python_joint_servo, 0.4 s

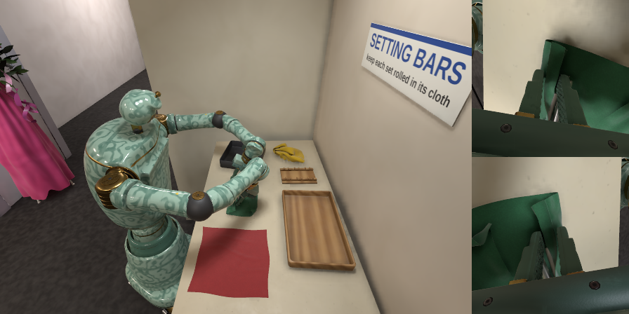R joints 102 18 -95 73 159 -125 11, 497 -87 38, -48 2 -88, -88 2 48, 18. L joints 103 16 -97 72 -107 124 103, 493 78 36, -48 0 -88, 88 0 -48, 18. Torso joints 226. Base. Camera 577 -816 786, -7 82 -57, 100 5 -5
right.servo_j([1.786, 0.309, -1.655, 1.270, 2.770, -2.184, 0.197])
right.gripper.move(0.018)
left.servo_j([1.802, 0.280, -1.690, 1.261, -1.865, 2.161, 1.805])
left.gripper.move(0.018)
torso.move(0.226)
base.move(0.000, 0.000, 0.000)

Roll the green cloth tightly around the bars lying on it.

right.servo_j([1.791, 0.334, -1.642, 1.336, 2.717, -2.147, 0.213])
right.gripper.move(0.024)
left.servo_j([1.802, 0.301, -1.670, 1.314, -1.878, 2.133, 1.853])
left.gripper.move(0.024)
